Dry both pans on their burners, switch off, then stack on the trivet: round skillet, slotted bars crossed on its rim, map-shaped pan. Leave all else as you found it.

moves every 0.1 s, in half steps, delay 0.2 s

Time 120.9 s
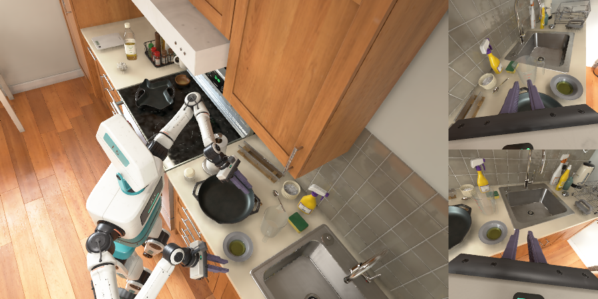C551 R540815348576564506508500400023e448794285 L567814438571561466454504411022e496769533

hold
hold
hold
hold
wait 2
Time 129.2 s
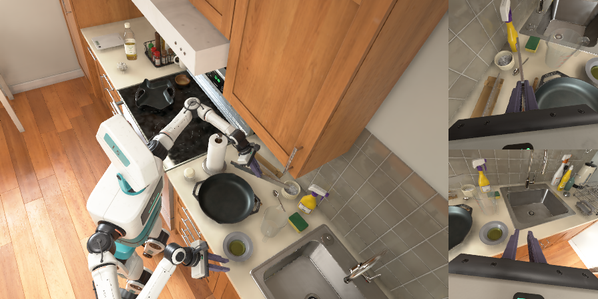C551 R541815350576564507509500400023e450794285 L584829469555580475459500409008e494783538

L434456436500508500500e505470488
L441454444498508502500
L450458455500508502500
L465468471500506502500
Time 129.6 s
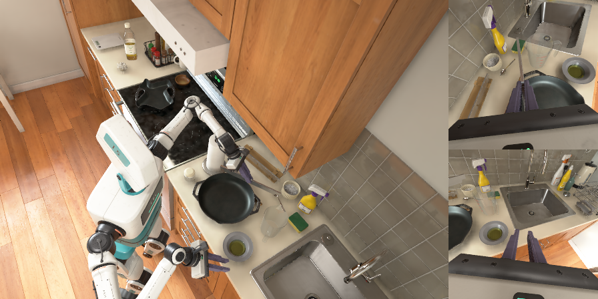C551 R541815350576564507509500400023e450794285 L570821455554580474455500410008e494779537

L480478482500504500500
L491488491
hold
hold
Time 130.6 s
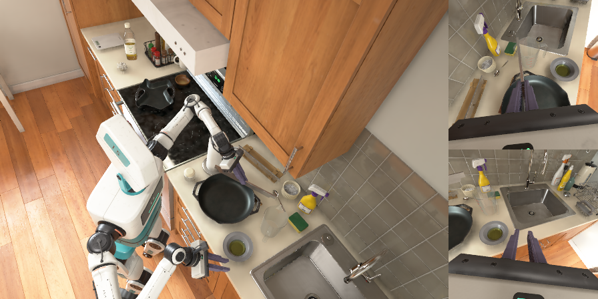C551 R541815350576564507510500400023e450794285 L563815450552580472452500412008e495774535

B486500531
B493500515
R502502496 L502500496
hold
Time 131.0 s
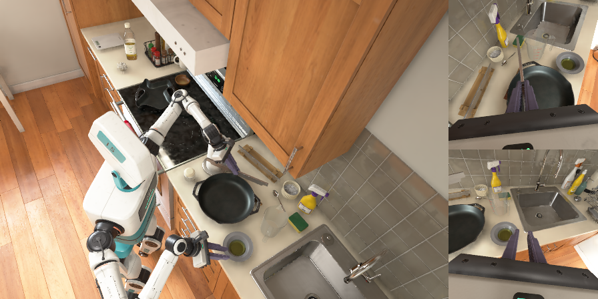C551 R540814363575564514518500402023e456794289 L553814464555580476460500408008e479775542

R500500498
L498498502
hold
hold
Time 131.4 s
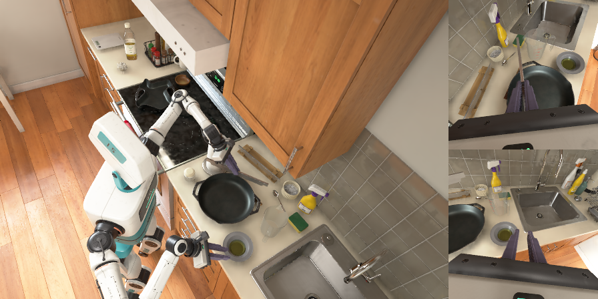C551 R541815362575564514518500402023e456794289 L554815463555580476460500408008e479774542

hold
hold
L497508494500504500500
L491522485500510500500
L486542475500518500500
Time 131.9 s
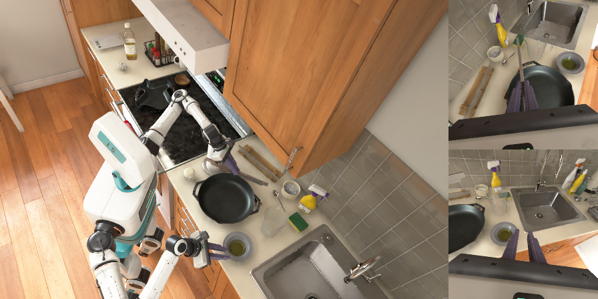C551 R541815362575564514518500402023e456794289 L554815463555580476460500408008e479774542

L481560464500524500500
L476574456500530500500
L474580453500532500500
L479574462498526500500
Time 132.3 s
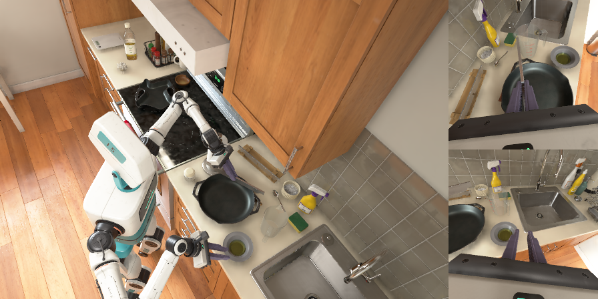C551 R541815362575564514518500402023e456794289 L551823458551580470449500414008e479777543

L484562474498518500500e506506497
L491540487e507502495
L496520496
L498510500
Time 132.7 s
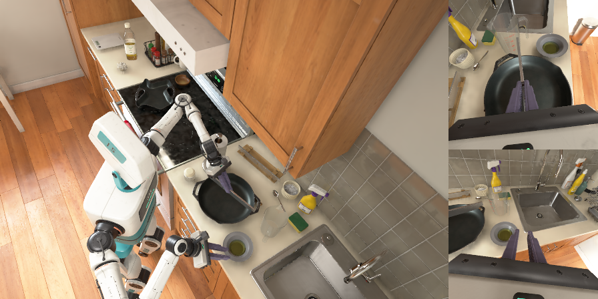C551 R541815362575564514518500402023e456794289 L547840450544580460433500425008e481781543

hold
L500500500
hold
hold
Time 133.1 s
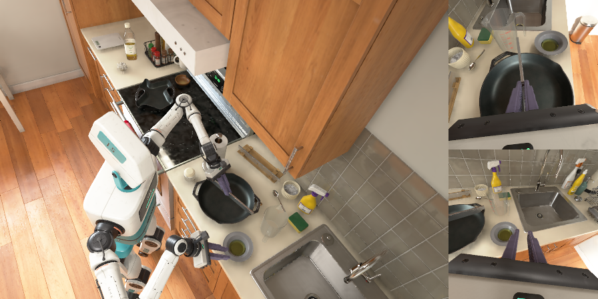C551 R541815362575564514518500402023e456794289 L546843449544580460433500426008e482782542

L500502502
L500506504
L500514504
L498522504
L498526504
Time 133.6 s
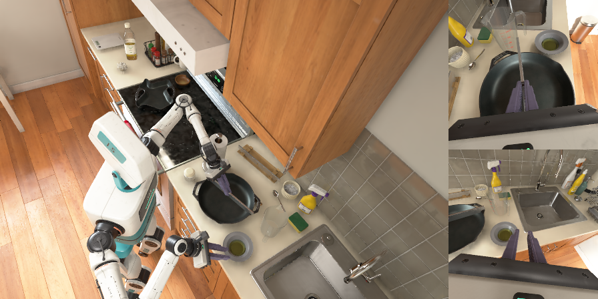C551 R541815362575564514518500402023e456794289 L547844449544580460433500426008e482782543

L498528502
L500524500
L500520500e502514502
L500510500
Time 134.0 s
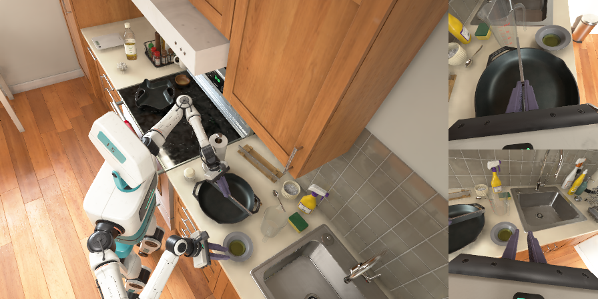C551 R541815362575564514518500402023e456794289 L546850450544580460433500426008e482784543

L500506502
hold
hold
L500498500
hold
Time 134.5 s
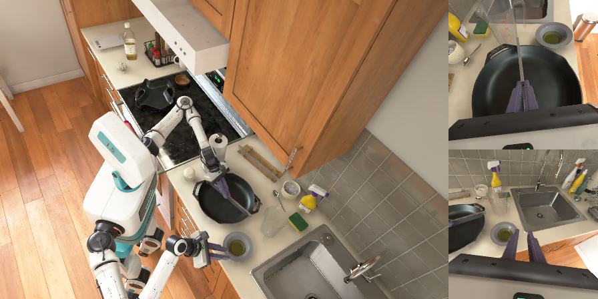C551 R541815362575564514518500402023e456794289 L546852450544580460433500426008e482786543

hold
hold
L500500500500500500517
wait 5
L500498500
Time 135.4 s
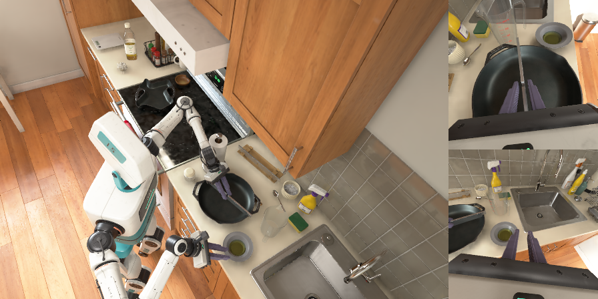C551 R541815362575564514518500402023e456794289 L546852450544580460433500426025e482786543

L498492502
L493480505
L489464509
L485452513500502500500
L485448515
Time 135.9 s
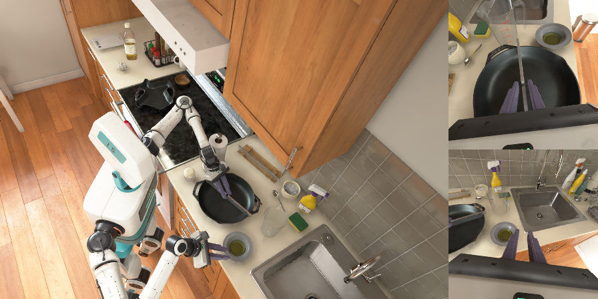C551 R541815362575564514518500402023e456794289 L546850450544580460433500426025e481786544

L485454513
L491466509
L496480504
hold
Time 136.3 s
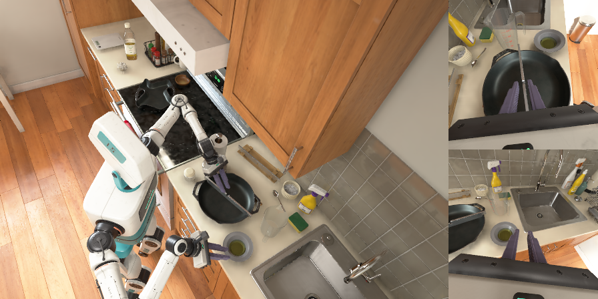C551 R541815362575564514518500402023e456794289 L542839453544580459432500426025e476786546

hold
hold
L509500507502500502497
L521500514503500506500
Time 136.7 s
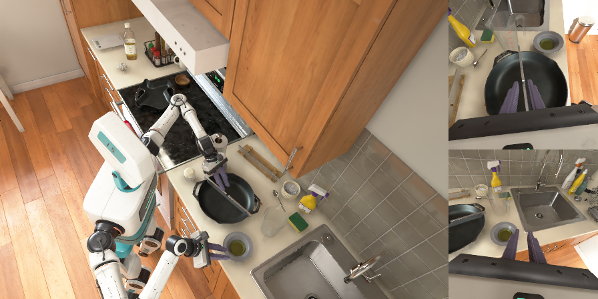C551 R541815362575564514518500402023e456794289 L542837454544580459432500426025e475786547

L538500526505502511500
L555502539507502513500
L567502552507502515500e524478484
L573502561507504515500
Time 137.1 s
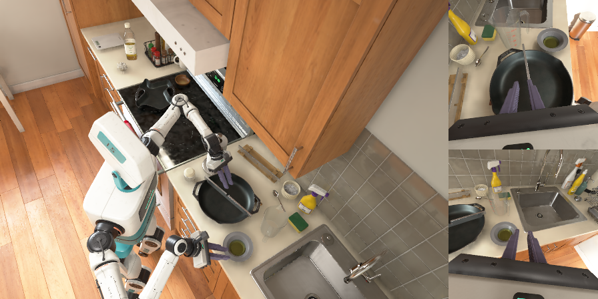C551 R541815362575564514518500402023e456794289 L548837458539584461432498427022e477785545

L572500567505504511500
L570504571503502508500
L567504577
L563506578500502500500
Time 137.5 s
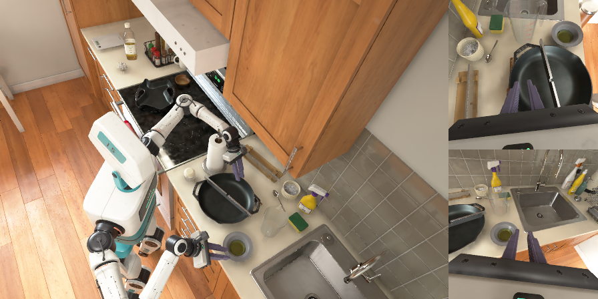C551 R541815362575564514518500402023e456794289 L563837472529588464430494429022e483781542

L559510584498502496500
L554512585497500494500
L548514587493500489500
L544518588491500485500
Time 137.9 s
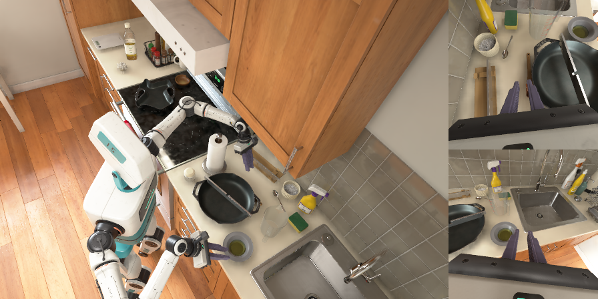C551 R541815362575564514518500402023e456794289 L577839489528588462429493430022e487783540

L536522592490500481500e483522514
L528526589488500477500e476522518
L521526580486500477500
L514522568488500479500
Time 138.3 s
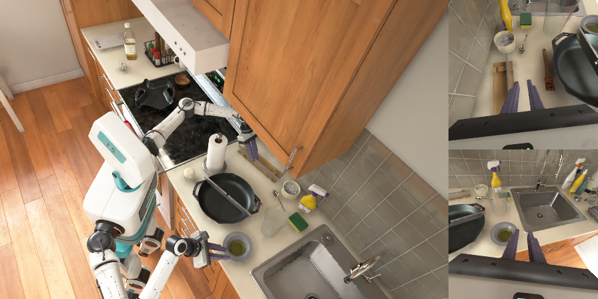C551 R541815362575564514518500402023e456794289 L585843508538581455428495431022e485787541

L508516549492500483500
L503510528495500489500
L501506512
hold
